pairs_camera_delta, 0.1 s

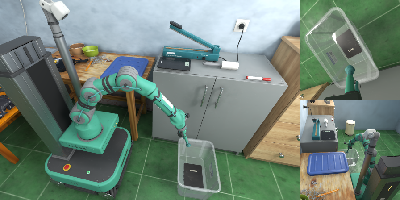R 275 325 1109, 36 72 60, -80 -10 59, 40. Camera 1321, 0 -76 -65

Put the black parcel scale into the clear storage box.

position x=-13 y=-48 z=-22 rotation rx=-1.5 ry=-4.9 rz=-3.5
